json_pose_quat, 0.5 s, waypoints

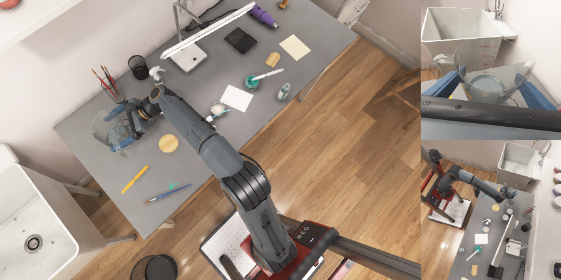R 835 153 981, 36 79 -51, 91 -41 0, 120. Camera 322 107 1906, 24 -22 -95, -69 -72 -1
{"arm": {"position": [0.835, 0.153, 0.981], "rotation": [0.269, -0.730, -0.469, -0.418], "gripper": 0.120}}

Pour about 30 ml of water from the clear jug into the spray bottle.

{"arm": {"position": [0.780, 0.039, 1.011], "rotation": [0.192, -0.802, -0.338, -0.455], "gripper": 0.114}}
